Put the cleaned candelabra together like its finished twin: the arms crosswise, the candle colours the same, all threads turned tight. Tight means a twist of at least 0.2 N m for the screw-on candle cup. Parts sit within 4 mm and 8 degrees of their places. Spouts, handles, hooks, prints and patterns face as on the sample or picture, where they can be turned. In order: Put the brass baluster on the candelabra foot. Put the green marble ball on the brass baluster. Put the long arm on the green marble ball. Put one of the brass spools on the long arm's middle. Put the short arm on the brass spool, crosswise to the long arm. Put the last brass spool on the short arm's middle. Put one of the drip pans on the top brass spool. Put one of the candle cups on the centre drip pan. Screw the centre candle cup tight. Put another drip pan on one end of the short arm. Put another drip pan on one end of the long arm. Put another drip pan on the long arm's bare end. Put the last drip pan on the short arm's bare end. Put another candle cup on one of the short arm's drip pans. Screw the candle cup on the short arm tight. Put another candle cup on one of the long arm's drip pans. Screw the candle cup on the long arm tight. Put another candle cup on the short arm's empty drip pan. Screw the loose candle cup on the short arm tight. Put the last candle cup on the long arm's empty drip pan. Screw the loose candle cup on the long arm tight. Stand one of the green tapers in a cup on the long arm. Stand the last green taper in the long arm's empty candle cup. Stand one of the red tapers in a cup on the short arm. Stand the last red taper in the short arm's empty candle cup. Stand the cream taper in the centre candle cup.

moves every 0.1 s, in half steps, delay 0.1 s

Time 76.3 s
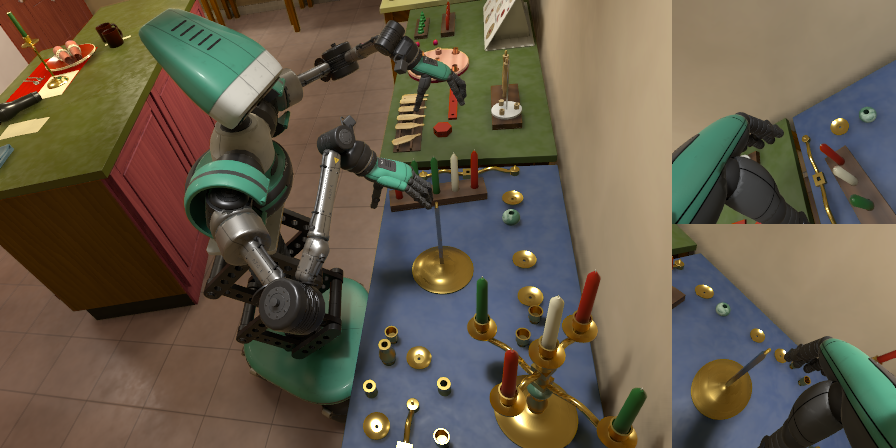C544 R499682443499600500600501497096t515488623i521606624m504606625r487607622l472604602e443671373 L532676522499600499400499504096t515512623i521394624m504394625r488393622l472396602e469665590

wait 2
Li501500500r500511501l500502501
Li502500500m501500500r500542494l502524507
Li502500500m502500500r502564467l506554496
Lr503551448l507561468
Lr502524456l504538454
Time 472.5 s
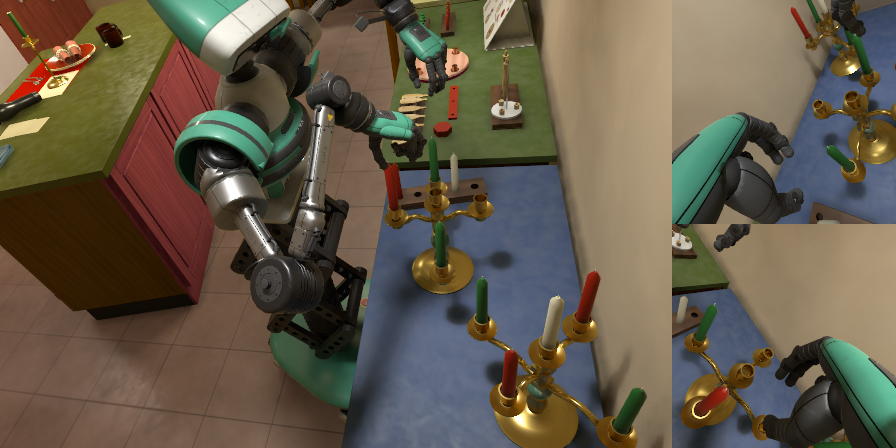C544 R501648441500600500596500527041t515519624i523575626m507575625r490540566l478539560e448649369 L524647500500600499438500578035t515478624i524428625m506428625r490460566l479461560e481612597

R494504615502492500500e583458552 L518520541
R494520613502492500500e576480561 L507508515
R493540609502494500500 L500500500502502500500
R494552603502494500500
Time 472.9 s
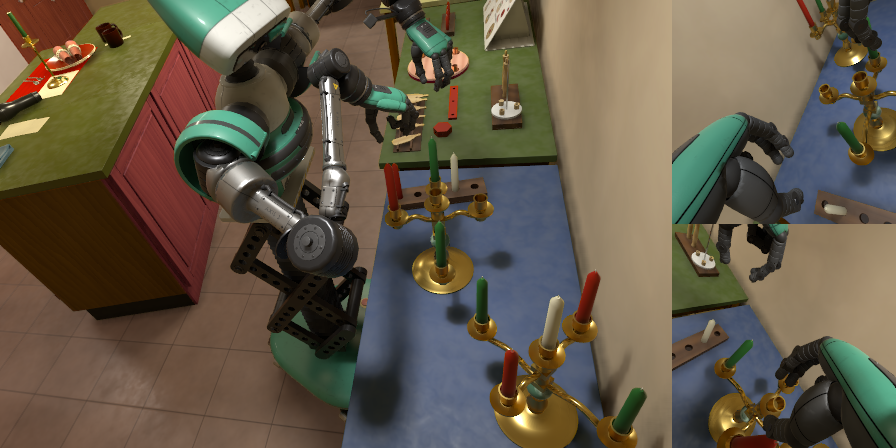C544 R500649465499600501595500532041t515519624i523575626m507575625r490540566l478539560e465640379 L527650507499600500438500578035t515478624i524428625m506428625r490460566l479461560e475617602

R495564596502492500500
R496572592502492500500
R495580586502492500500
R497586582502494500500
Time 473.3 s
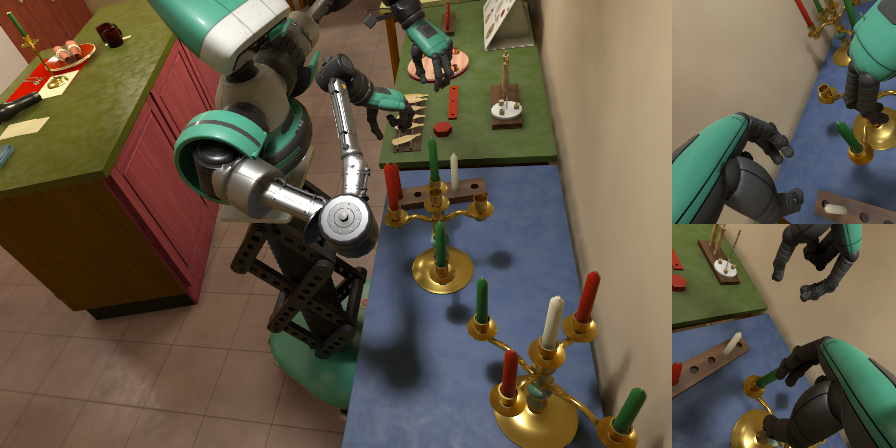C544 R499663484499600500593500536041t515519624i523575626m507575625r490540566l478539560e476644392 L527650507499600500439499579035t515478624i524428625m506428625r490460566l479461560e476617601

R496588578502494500500
R496590576502492500500
R497590574502492500500e507536550 L500500500
R497592574502492500500e505536552
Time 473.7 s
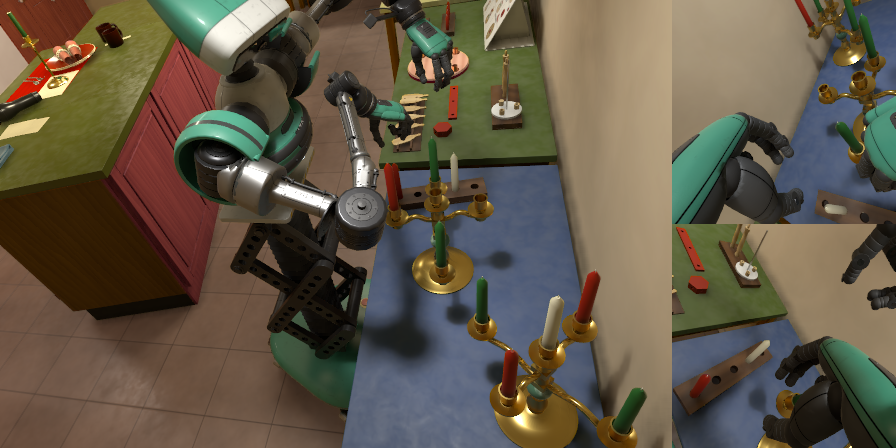C544 R498680500499600501591500541041t515519624i523575626m507575625r490540566l478539560e480652404 L527650507500600500439499579035t515478624i524428625m506428625r490460566l479461560e476617601

R497592574502494500500e499542553
R496594570502494500500e492554554
R499590559502494500500
R498584547502494500500
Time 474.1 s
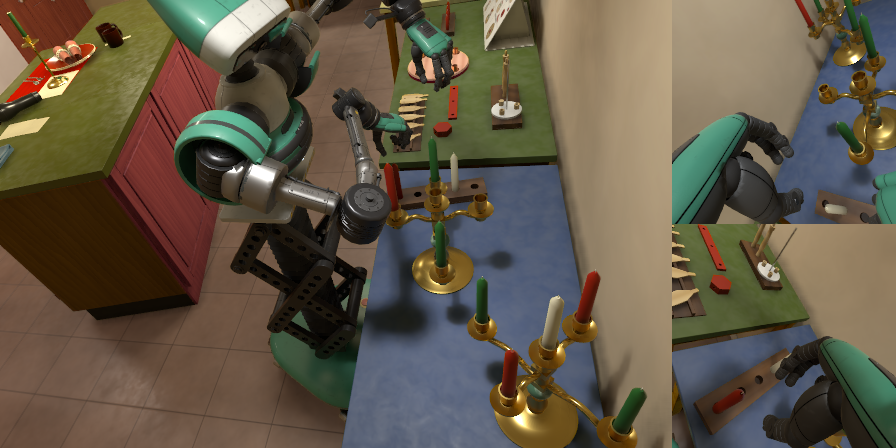C544 R498699514499600501589500546041t515519624i523575626m507575625r490540566l478539560e480660415 L527650507500600500439499579035t515478624i524428625m506428625r490460566l479461560e476617601

R501552526
hold
R500502500
R500500498500500500500
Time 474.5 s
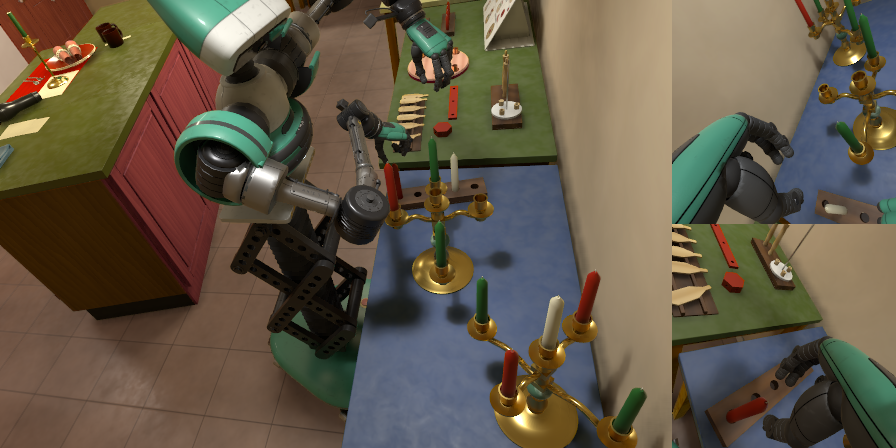C544 R498708519500600502588500547041t515519624i523575626m507575625r490540566l478539560e478665420 L527650507500600500439500579035t515478624i524428625m506428625r490460566l479461560e476617601

hold
R498516500t500505500i500495500m500495500
R496542503498498498500
R494564503t500505500i500494500m500495500
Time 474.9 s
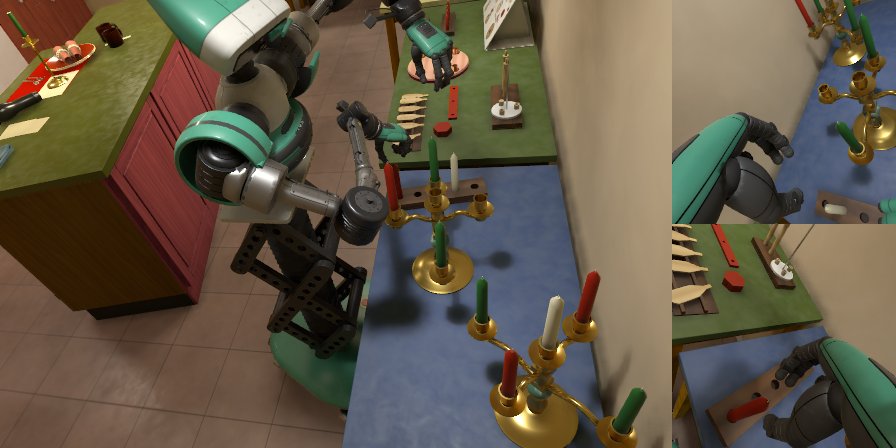C544 R497710519500600501588500548036t515521624i523573626m507572625r490540566l478539560e478666420 L527650507500600500439500579035t515478624i524428625m506428625r490460566l479461560e476617601

R496564503498498498500t500505500i500494500m500495500e489516504
R498550500i500494500m500495500e492510501
Rt500504500i500494500m500495500
Rt500504500i500494500m500495500
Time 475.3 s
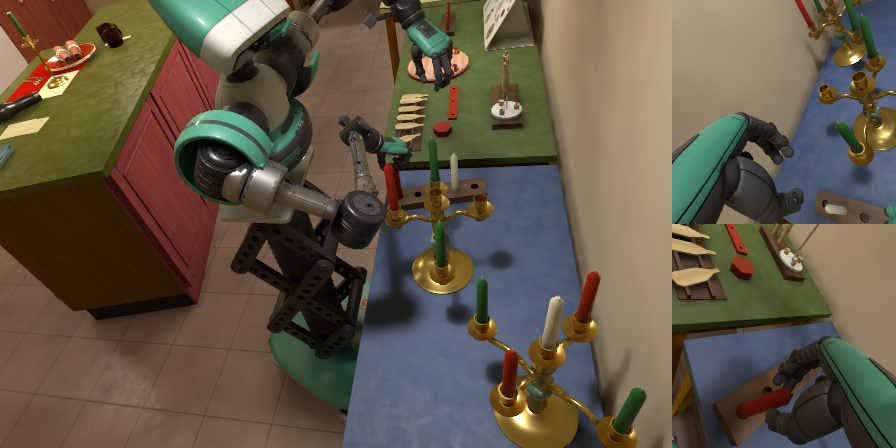C544 R497721520501600500587500549024t515526625i523565626m507566625r490540566l478539560e476669421 L527650507500600500439500579035t515478624i524428625m506428625r490460566l479461560e476617601

Rt500505500i500494500m500495500
R500500500t500505500i500494500m500495500
Rt499505500i500494500m500495500
Rt499500500i500499500m500494500
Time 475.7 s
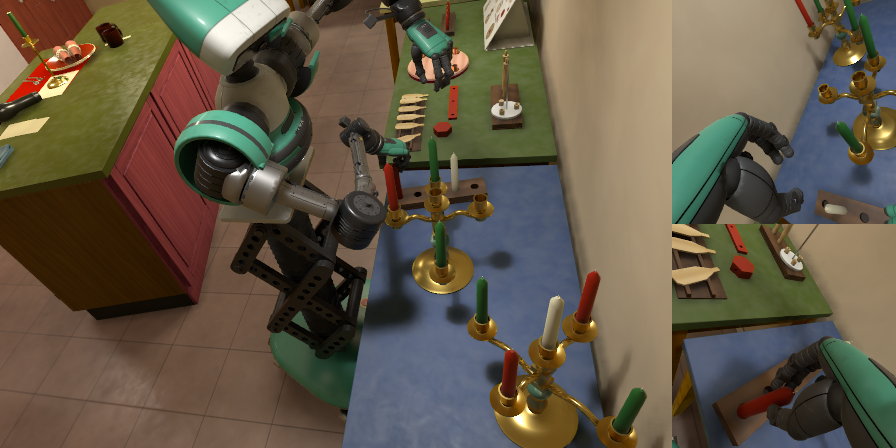C544 R497721520501600500587500549014t515530625i524559626m507560626r490540566l478539560e476669421 L527650507500600500439499579035t515478624i524428625m506428625r490460566l479461560e476617601

Rt500506499i499496499m500498499
Rt502515495i499493497m499495497r500500498l500501498
Rt503523492i498490496m499493495r500500497l501500497
Rt502518494i499492497m499493497l501501497
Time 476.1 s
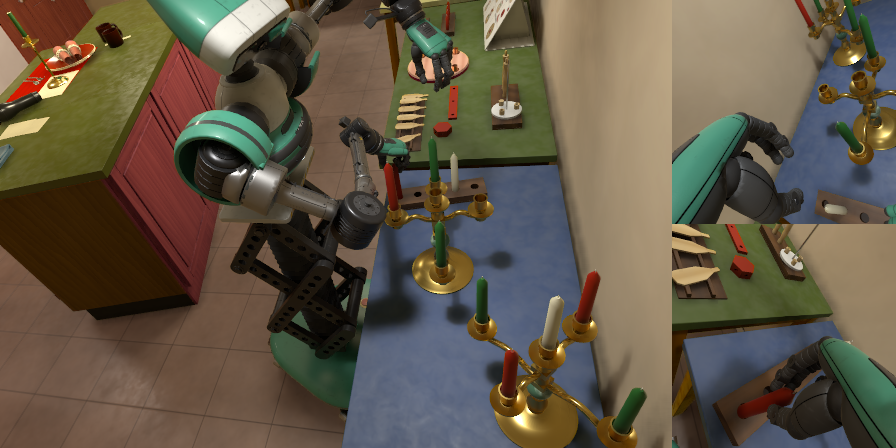C544 R497721520501600500587500549012t515532625i524558626m506559625r490540565l478539559e476669421 L527650507500600500439500579035t515478624i524428625m506428625r490460566l479461560e476617601

R500496500i498491497m500493497r500500497l501501497
R500480500r500500497
R500458498t502517494i498490496m500492496l500500498
R502434487500502500500r500500497l500500498
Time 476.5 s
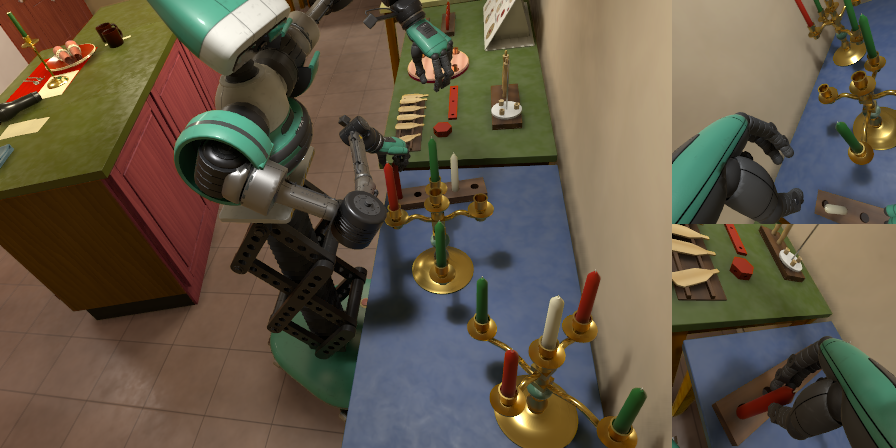C544 R497719520500600500587500549011t515532624i524558626m507559625r490540561l479540555e476669421 L527650507500600500439500579035t515478624i524428625m506428625r490460566l479461560e476617601

R503416471500504500500t502518494l500500498
R504410446500506500500r500501497l500501498e513464459
R505414426500508500500t502521493i497489496m499491496l500501498
R507420413498510500500t502523491i497488495m499490495
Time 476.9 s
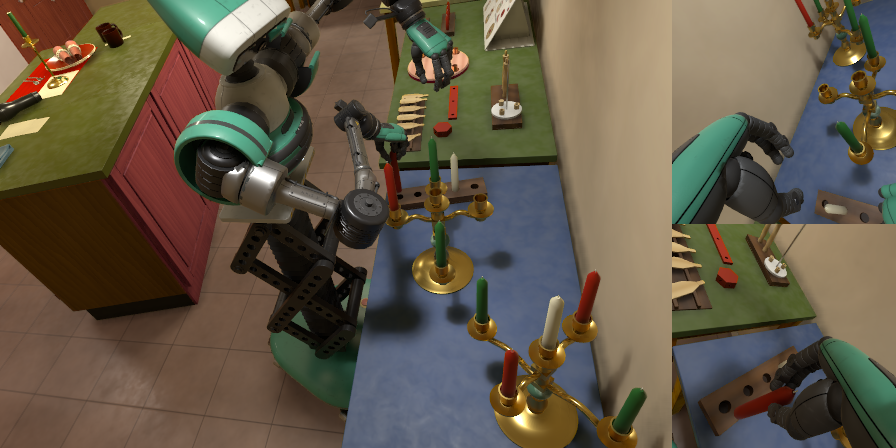C544 R497703512501600500589499546011t515532624i524557625m507559625r490541558l479541553e478664416 L527650507499600500439500579035t515478624i524428625m506428625r490460566l479461560e476617601

R507424407498510500500r500501499l500501499
R509426405498510500500l500501499
R511430404500510500500t503522492r499501499e475462421
R518430407500510500500
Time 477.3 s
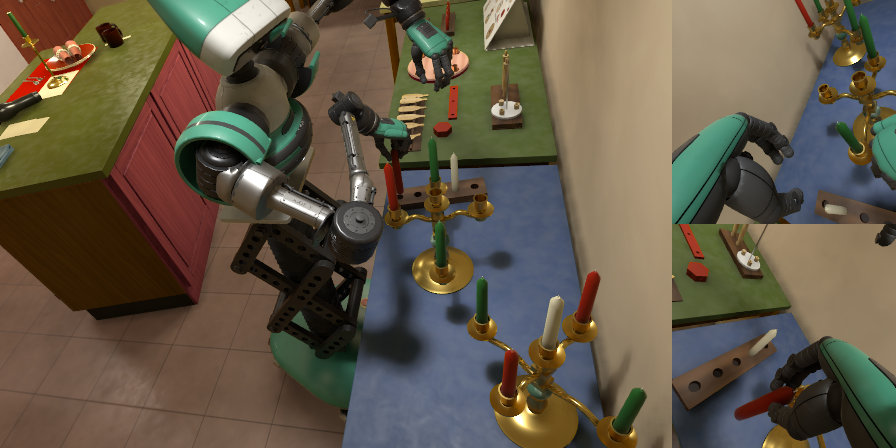C544 R499688494501600500592499539010t515533624i524558625m506559625r490542557l478542551e476658401 L527650507500600500439500579035t515478624i524428625m506428625r490460566l479461560e476617601

R526428410498510500500
R535426412498510500500
R544426419498510500500
R553426425500510500500
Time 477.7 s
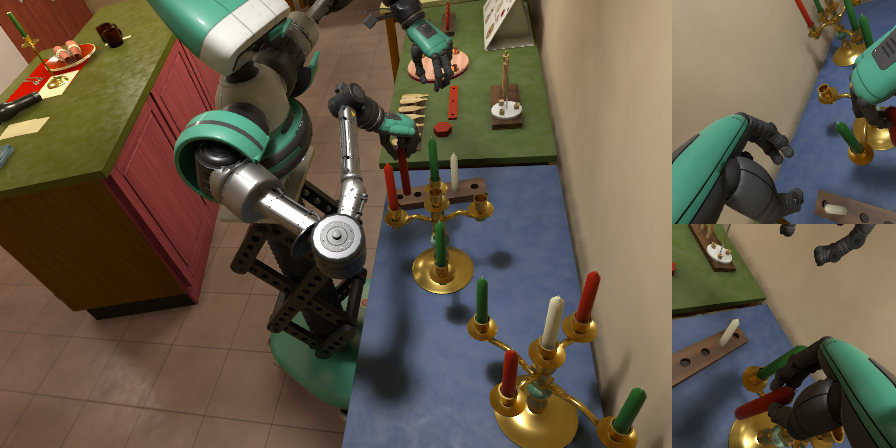C544 R504674476501600500594499533010t515533624i524558625m506559625r490542556l478542551e470650387 L527650507500600500439500579035t515478624i524428625m506428625r490460566l479461560e476617601

R560426430500508500500
R568426437500508500500
R573428442500510500500e500460490
R580432447500510500500e508462501
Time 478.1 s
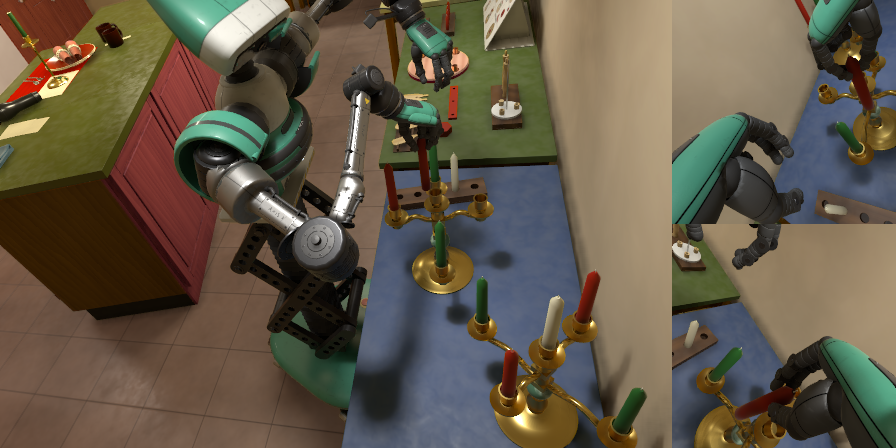C544 R517659462500600500596500527010t515533624i524558625m506559625r490542556l478542551e466643380 L527650507500600500439500579035t515478624i524428625m506428625r490460566l479461560e476617601

R584436450500510500500e511466504
R591448451500510498500
R589466451500510498500
R570508461500508498500
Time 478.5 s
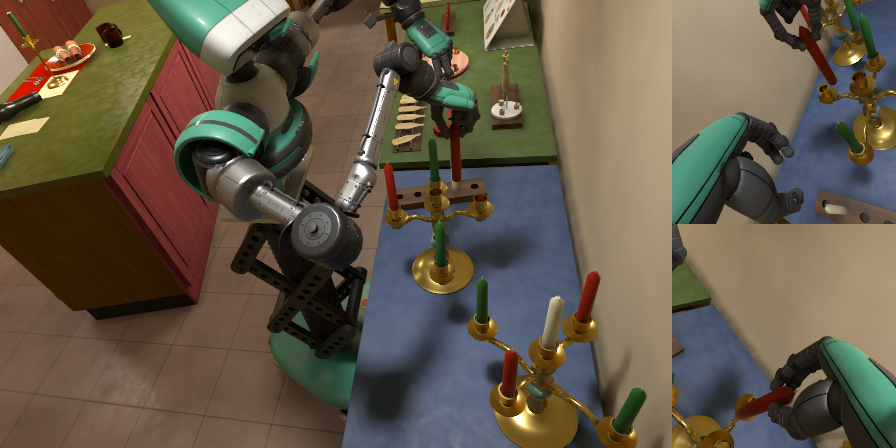C544 R534648452500600500598500520010t515533624i524558625m506559625r490542556l478542551e468637381 L527650507500600500439500579035t515478624i524428625m506428625r490460566l479461560e476617601

R546540473500508498500
R522542486
hold
hold
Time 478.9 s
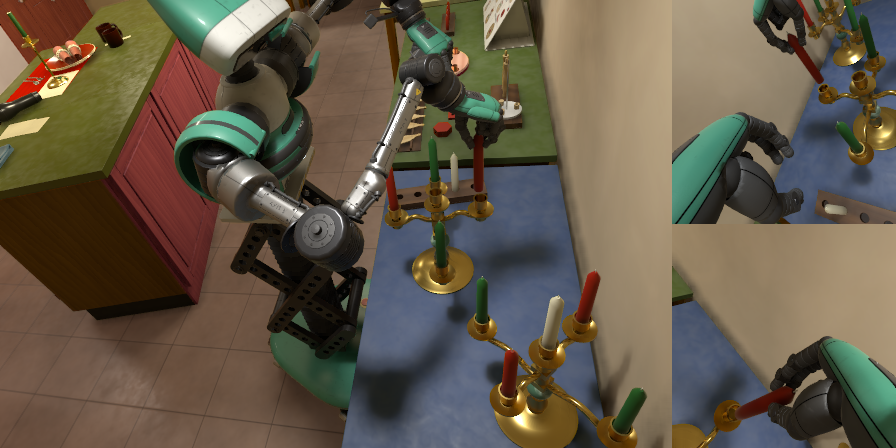C544 R543653447501600500599499516010t515533624i524558625m506559625r490542556l478542551e468638381 L527650507499600500439499579035t515478624i524428625m506428625r490460566l479461560e476617601

hold
hold
R504518501502502502500
R508536501
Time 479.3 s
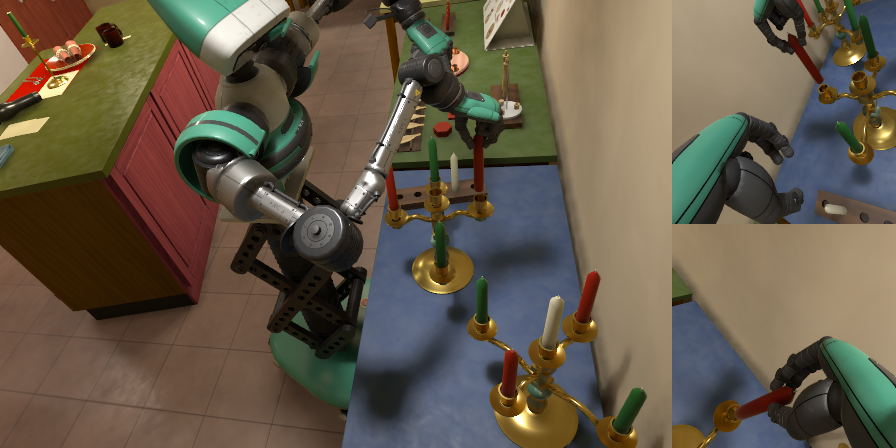C544 R543653447501600500599499516010t515533624i524558625m506559625r490542556l478542551e468638381 L527650507500600500439500579035t515478624i524428625m506428625r490460566l479461560e476617601

R506542501
R502532500
R500522500500500502500
R500516500
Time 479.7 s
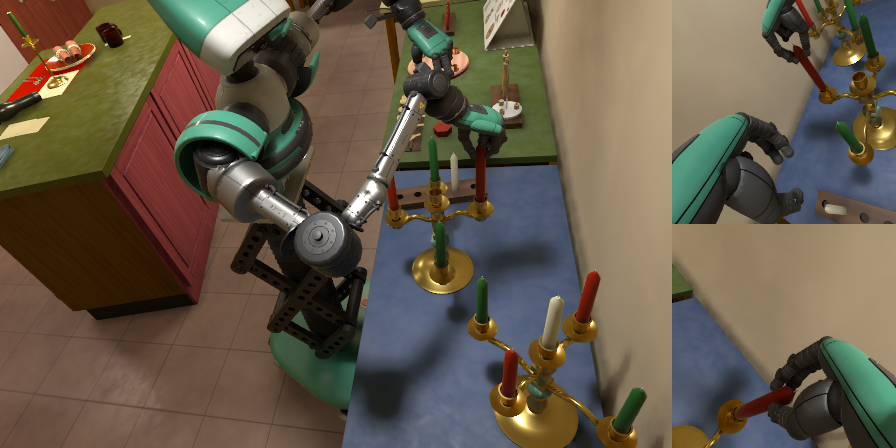C544 R544661447500600501599500515010t515533624i524558625m506559625r490542556l478542551e467642381 L527650507499600500439499579035t515478624i524428625m506428625r490460566l479461560e476617601

R500512502
R498512500
R500512500500500500500
hold
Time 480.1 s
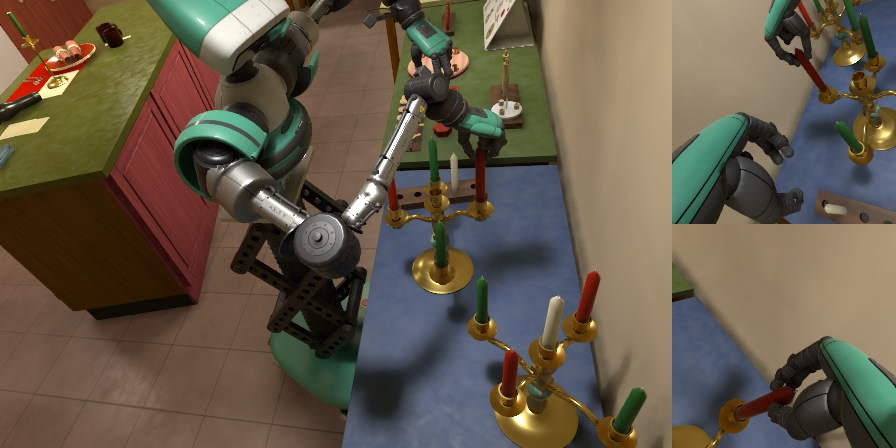C544 R543662447500600501599500515010t515533624i524557625m506558625r490542556l478542551e467643381 L527650507500600500439500579035t515478624i524428625m506428625r490460566l479461560e476617601

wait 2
R498504500t502517494i498491496m500493497r500501500
R498502500t501506498i499497499m500498499
Rt500499500i500501500m500501500r500499500
R500506502t500499500i500501500r500499500
R500516502497500507500t500499500i500502500m500502500
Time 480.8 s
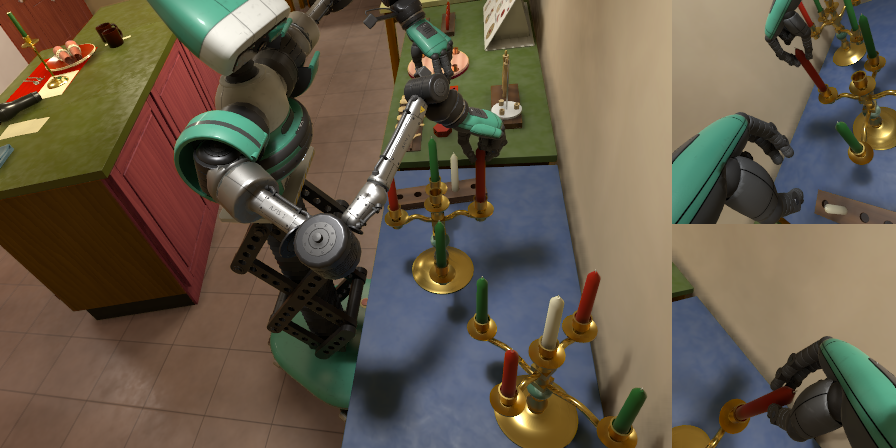C544 R544662447500600501599500515013t515531624i524559625m506560625r490542556l478542551e467643381 L527650507500600500439499579035t515478624i524428625m506428625r490460566l479461560e476617601

R500528502494500513500t500498500i500502500m500503500
R502544502493500520500t500495500i500507500m500506500r500500501l500499501
R502556502493500520500t500494500i500508500m500508500r500499502e513504516
R502558502495500515500t500497500m500505500r500499506l501498505
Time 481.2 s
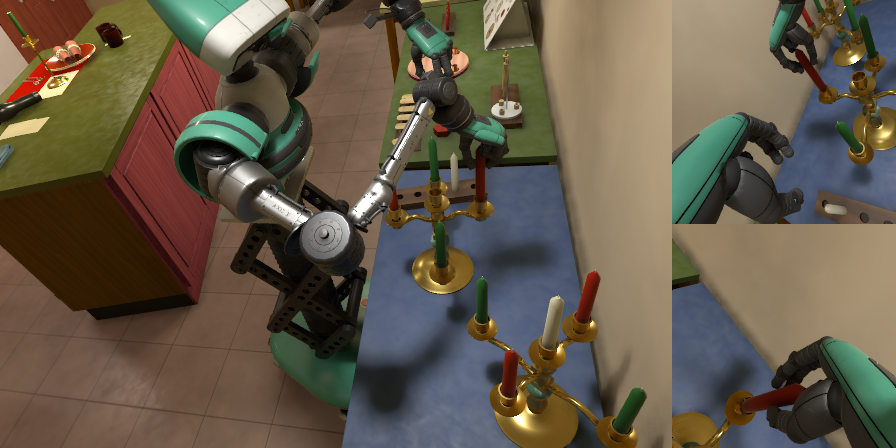C544 R543669447490599498598510515021t515527624i524564625m506564625r490541557l478542551e469644383 L527650507500600500439500579035t515478624i524428625m506428625r490460566l479461560e476617601

R500550500497500509500i500503500m500502501r500499504l501499503
R500544500r500500503l501499506
R498540500r500500502
R500538500r500500502l500499504
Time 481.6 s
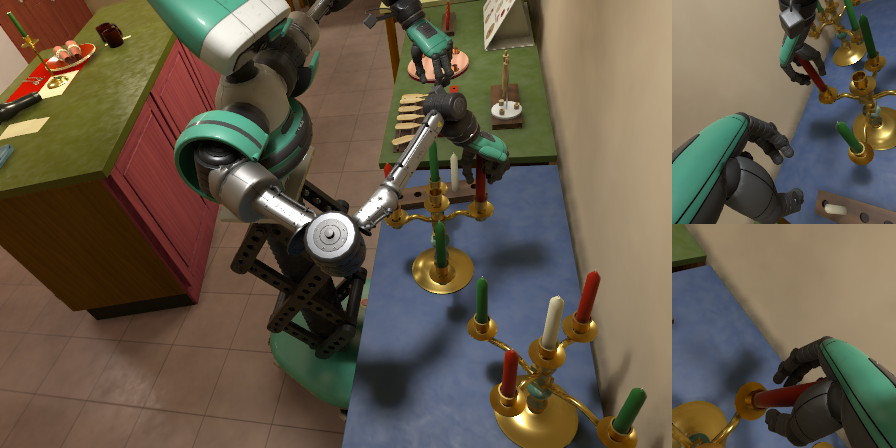C544 R543679447485599496598516515028t515525624i524568625m506568626r490540562l479540557e469646384 L527650507500600500439500579035t515478624i524428625m506428625r490460566l479461560e476617601

R500540500502500500500r500500502
R500544500r500500502
R500544498t500501500r500500502
R498534498r500500502
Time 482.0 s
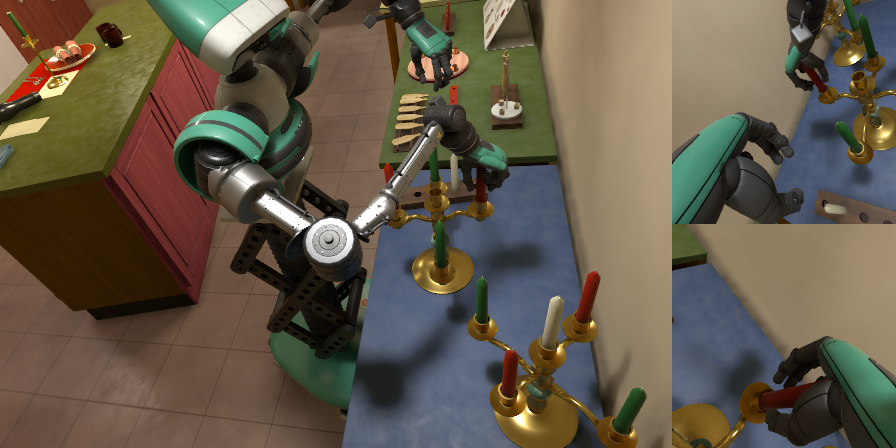C544 R544684448486599497598514515027t515525624i524568625m506568626r490540564l478539559e468649384 L527650507500600500439500579035t515478624i524428625m506428625r490460566l479461560e476617601

R497530496
R499512496
R499488496
R500454498500500498500
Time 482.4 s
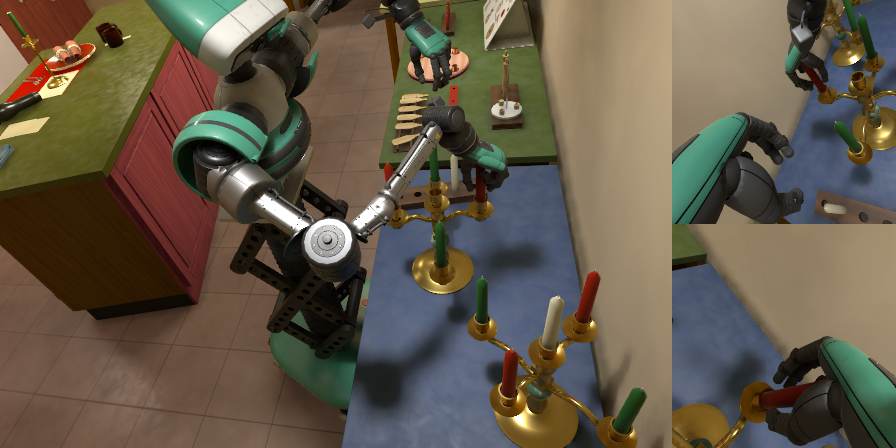C544 R543684448486599497598514515027t515526624i524568625m506568626r490540566l478539559e468649384 L526650507500600500439500579035t515478624i524428625m506428625r490460566l479461560e476617601

R498420498502500489500
R495402497503500485500e500462488
R493400497503500485500e500460488
R496408499503500485500
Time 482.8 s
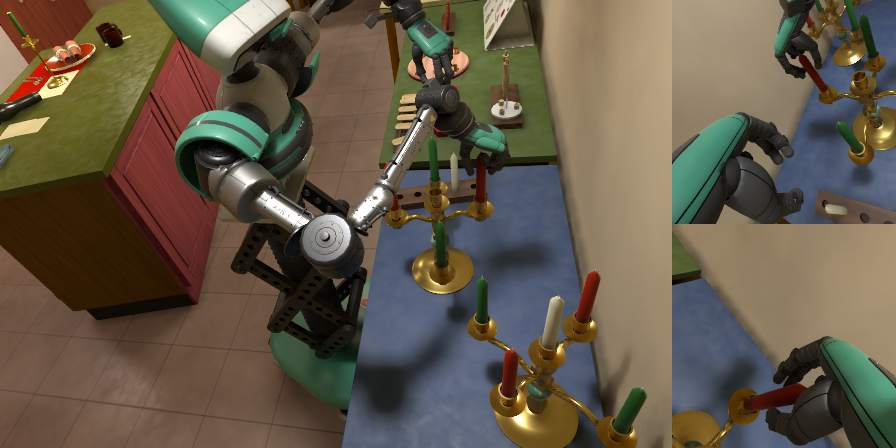C544 R543669447492600498599508515027t515526624i524568625m506568626r490540566l478539559e468645383 L527650507500600500439500579035t515478624i524428625m506428625r490460566l479461560e476617601

R498422498502500487500
R500452498
hold
hold
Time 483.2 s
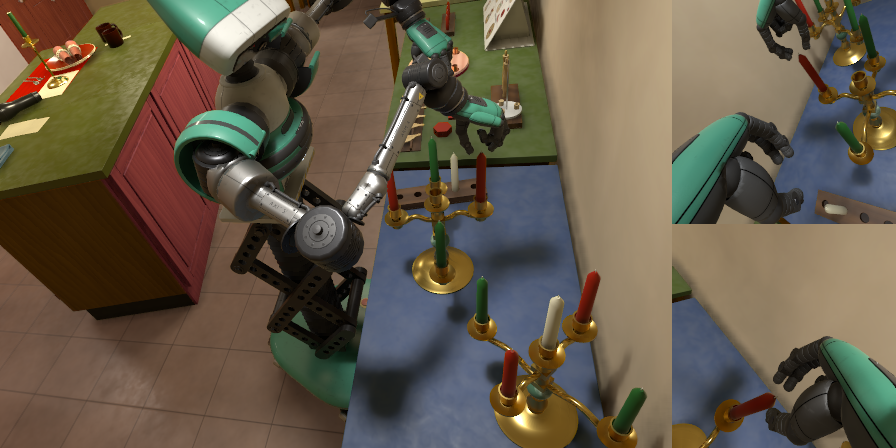C544 R543656447499600499599501515027t515526624i524568625m506568626r490540566l478539559e468639381 L527650507500600500439499579035t515478624i524428625m506428625r490460566l479461560e476617601

hold
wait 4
R500482488t500495500i500504500m500504500 L507516507500496500500t500503500i500497500m500497500
R501466471 L517536513500494500500
R497462440t500496500 L522568518500492500500i500497500
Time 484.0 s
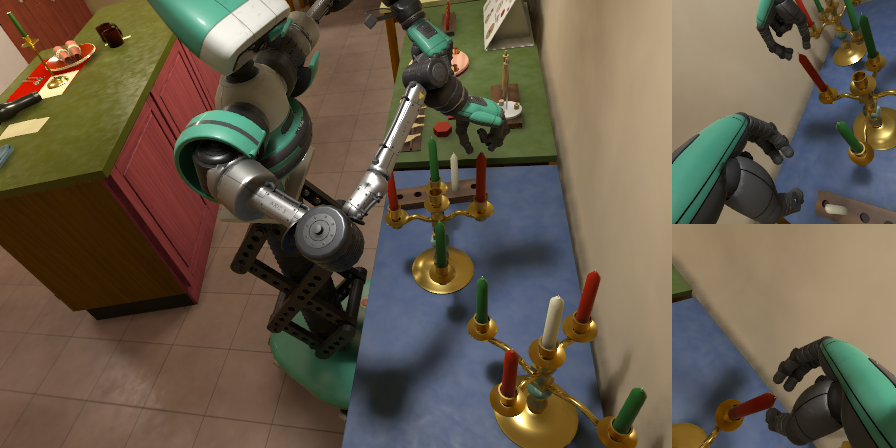C544 R543655446499600499599501515028t515526624i524569625m506568626r490540566l478539559e468639381 L528651507500600500438500578036t515479624i524428625m506427625r490460566l479461560e476617601

R492472414 L524592518500492500500
R483482397502500500500 L522606518500490500500
R475486395 L522608518500490500500
R467488396e428494448 L522608518500490500500
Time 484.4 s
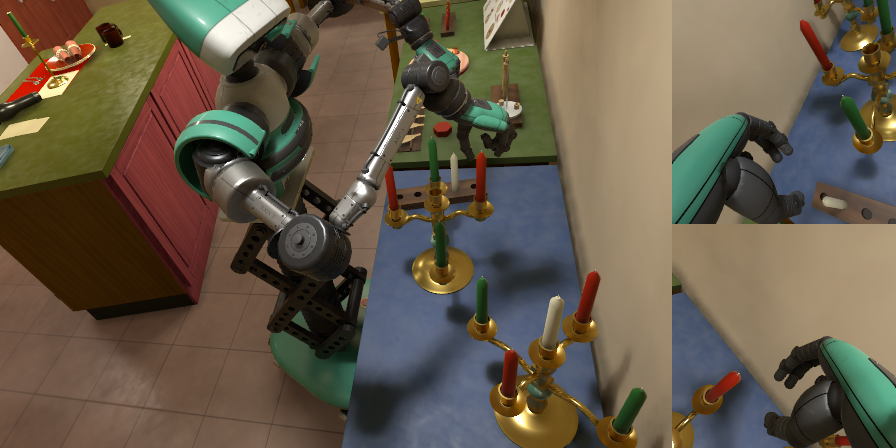C544 R542649431499600500599501515035t515522624i524572625m506572626r490540566l478539559e461637374 L532667511499600500433499575041t515481624i524425625m506425625r490460566l479461560e474622603

R464488401e426488452 L522610518500492500500
R460490402 L520610519500492498500e508516497
R458494402 L519608517500490498500
R458498402 L517600513500490498500
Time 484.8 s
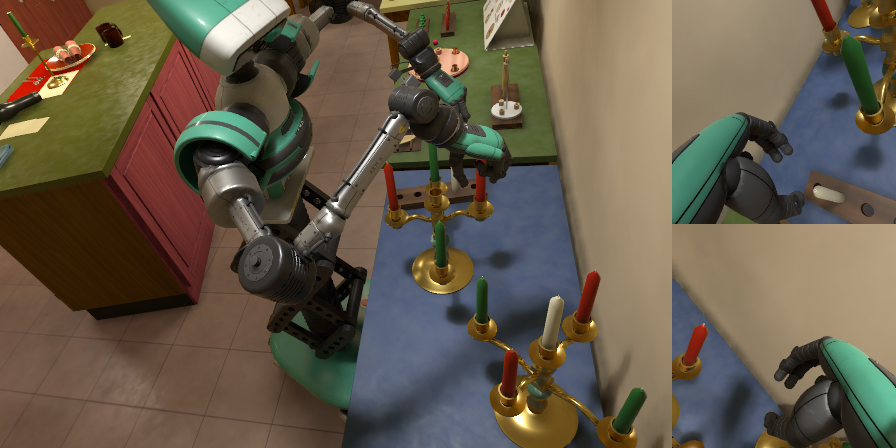C544 R535647411500600500599500515035t515522624i524572625m506572626r490540566l478539559e446636365 L537690514499600500429499570041t515481624i524425625m506425625r490460566l479461560e475627603

R460504404500500498500 L512590510500492500500
R464516415 L507554507
R471524432 L503520504
R483518460
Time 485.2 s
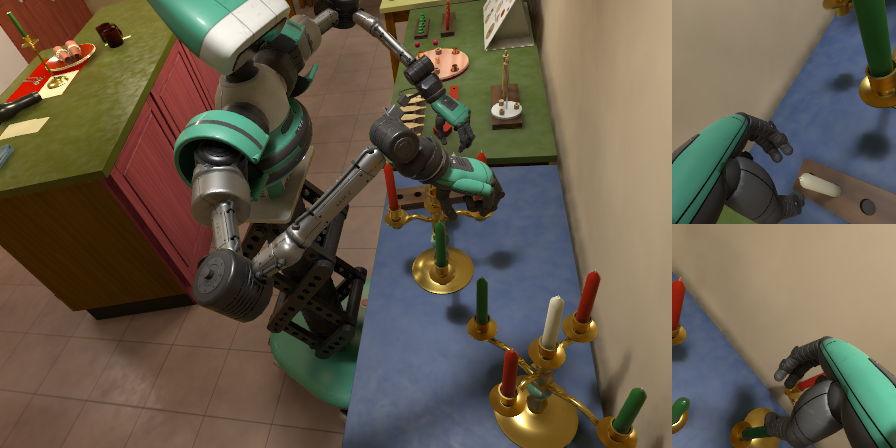C544 R527648392501600501599499515035t515522624i524572625m506572626r490540566l478539559e430634360 L539707517499600500425499567041t515481624i524425625m506425625r490460566l479461560e478630601

R493508485
hold
hold
hold
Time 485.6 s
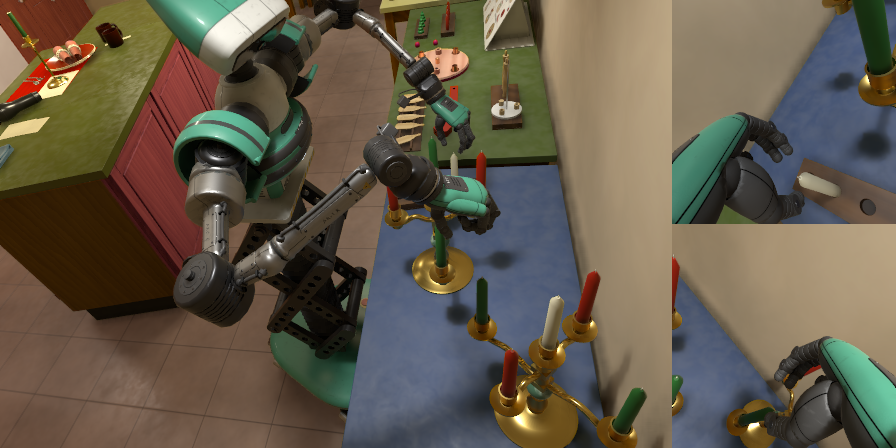C544 R524650387501600501599499515035t515522624i524572625m506572626r490540566l478539559e424633359 L539707517499600500425499566041t515481624i524425625m506425625r490460566l479461560e478630601

hold
hold
L500498500
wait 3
L500520500t500495500i500505500m500505500
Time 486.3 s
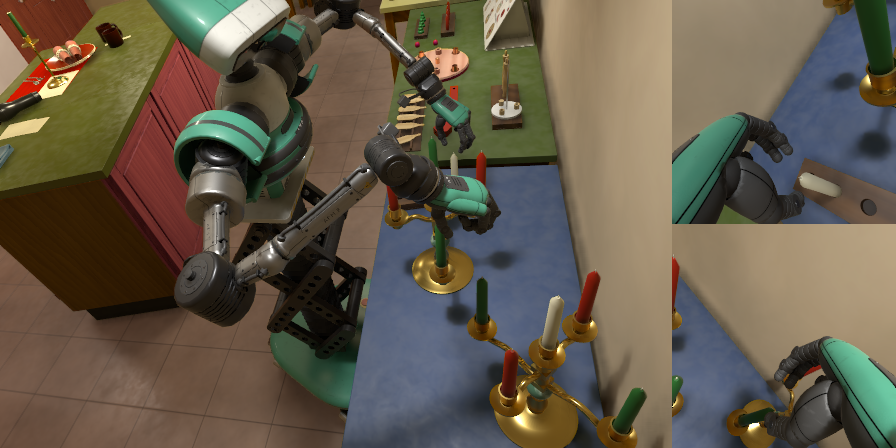C544 R524651387500600500599499515035t515522624i524572625m506572626r490540566l478539559e425633359 L539707517499600500425499566041t515481624i524425625m506425625r490460566l479461560e478630601

L498540500
L498554500i500505500m500505500
L500552500t500496500i500505500m500505500
L500548500i500505500m500505500
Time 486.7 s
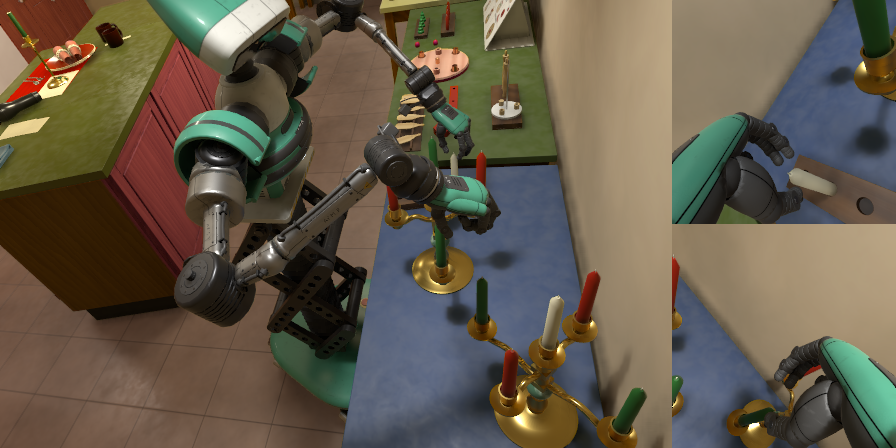C544 R524651387501600500599499515035t515522624i524572625m506572626r490540566l478539559e425633359 L539715517499600500425499566031t515477624i524430625m506430625r490460566l479461560e480632600

L500538500t500497500i500505500m500505500
L500522500t500497500i500505500m500505500
Lt500496500i500505500m500505500e506496497
Lt500496500i500505500m500505500
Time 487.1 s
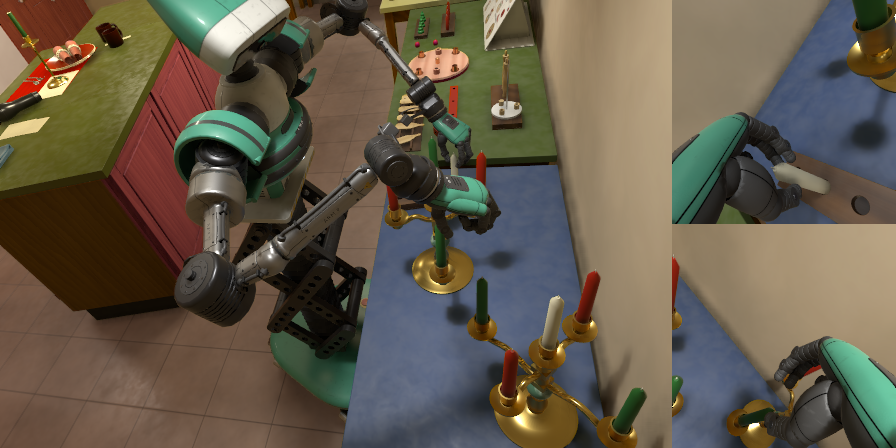C544 R524651387500600500599499515035t515522624i524572625m506572626r490540566l478539559e425633359 L539721517499600500425499566021t515473624i524437625m506437626r490460566l479461560e482635598

Lt500496500i500505500m500505500
Lt500496500i500505500m500505500
Lt500501500i500505500m500506500
Lt500496499i499502499m500502499
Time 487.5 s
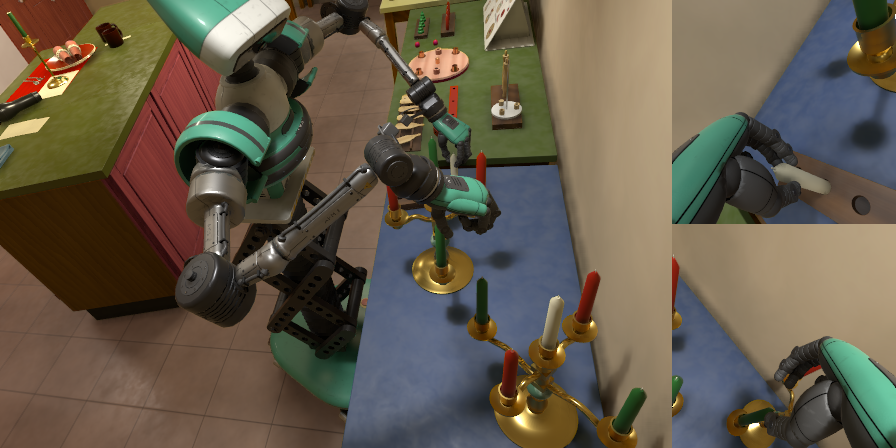C544 R524650387501600501599499515035t515522624i524572625m506572626r490540566l478539559e425634359 L539721517499600500425500566014t515470625i524442626m506442626r490460566l479461560e482634598

Lt501486496i498505498m500505497r500500498l500500498
Lt502476492i498507496m499507495r500500497l501500497
Lt502476492i498510496m499510495
Li498511496m499511495r500500497l501499497
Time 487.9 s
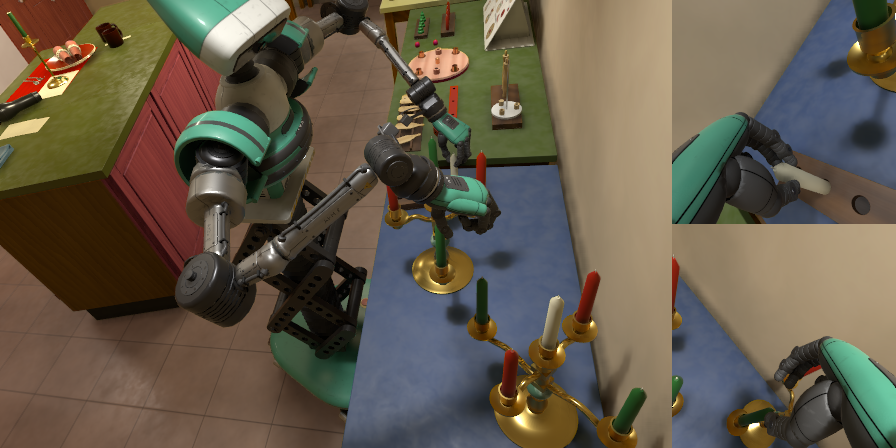C544 R524651387500600501599499515035t515522624i524572625m506572626r490540566l478539559e425634359 L539721517499600500425500566011t515468624i524442625m506442625r490460564l479461558e482634598

L500488500i498512496r500500497
L500470500l500500498
L501446494r500500497l500500498
L503424483500498500500
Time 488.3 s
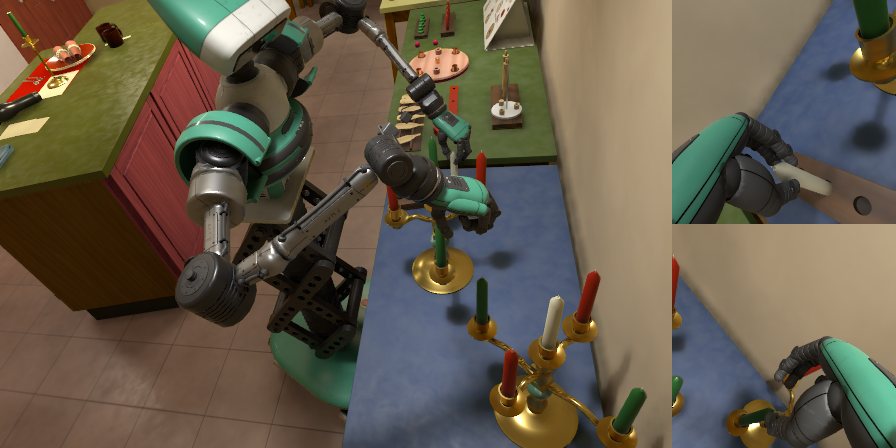C544 R524651387500600501599499515035t515522624i524572625m506572626r490540566l478539559e425634359 L539718517499600500425500566010t515468624i524442625m505443625r490460561l479460555e481633599

L510412464500496500500r500499497l500499498
L516410444500494500500
L521416427e548472461
L523420416500496500500r499499498l500499498e556466451
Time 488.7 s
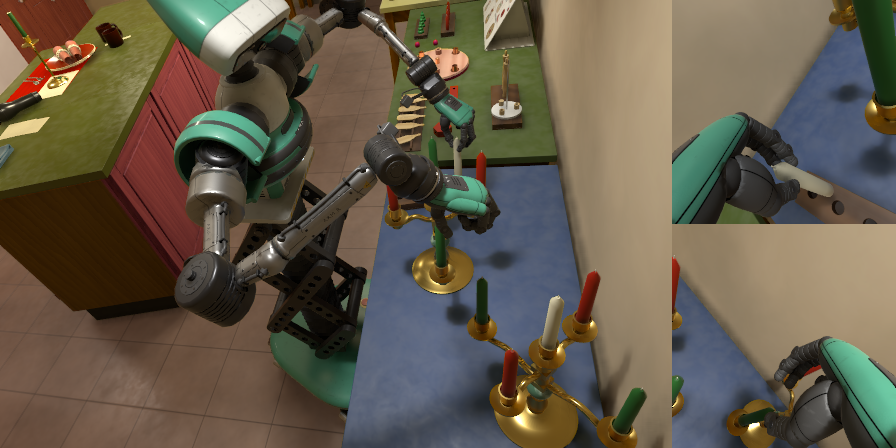C544 R524650387501600500599499515035t515522624i524572625m506572626r490540566l478539559e425634359 L541701509499600499423500564010t515468624i524442625m505443625r491459558l479459553e483629598

L523422414500494500500e557464445
L519428413500494500500e556468437
L514422412500494500500r500498499
L506420411500494500500
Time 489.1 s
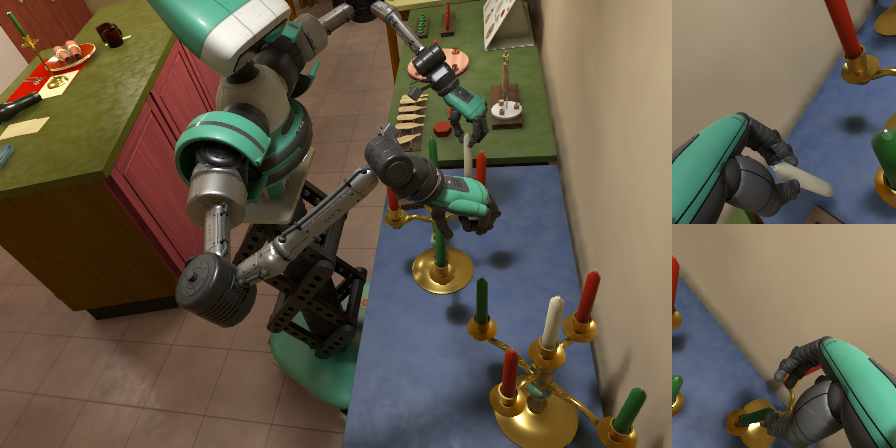C544 R524651387500600500599499515035t515522624i524572625m506572626r490540566l478539559e425634359 L546686491499600500421499562010t515468624i524442625m505443625r490458556l478458551e494623587

L492424414500494500500
L483422416500496498500
L471420420500496498500e523454437
L460422424500494500500
